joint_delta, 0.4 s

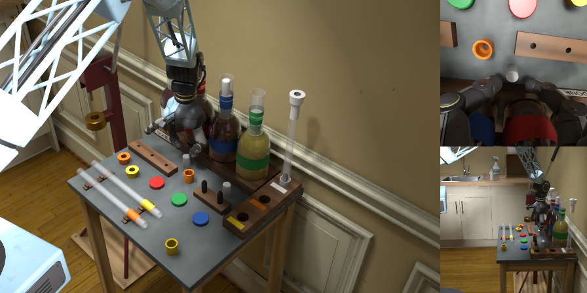R joints 10 54 16 96 -21 32 -62, 762 37 75, 1 4 -100, 17 98 4, 34, tips 0 -29 176, 30 124 157, 0 28 178, -30 125 157. Torso joints 556. Camera -108 -548 935, 68 37 -63, 49 -87 1

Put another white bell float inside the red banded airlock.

R495517494495496486503499t500500500i500499501m500500500r500500500
